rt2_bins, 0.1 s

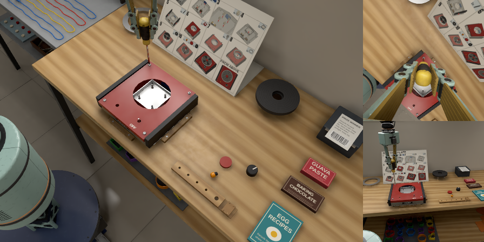R 296 -562 224, 0 0 -100, -14 -99 0, 30. Base. Camera -534 -585 947, 54 -6 -84, -12 -99 0

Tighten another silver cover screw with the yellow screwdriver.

0 128 128 128 128 128 159 226 128 128 128
